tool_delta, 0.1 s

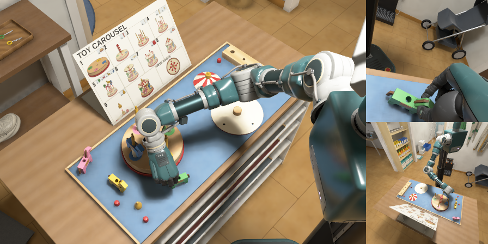R -28 1124 552, 8 100 3, 37 0 -93, 2, tips 15 34 124, 16 58 126, 6 44 71, -10 40 62, -21 40 56. Base. Camera 1193, 1 83 56, 100 -1 0

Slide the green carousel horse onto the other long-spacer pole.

R501500487500500500498t501509497i502490497m500500497r500500497l500500498 B500500500
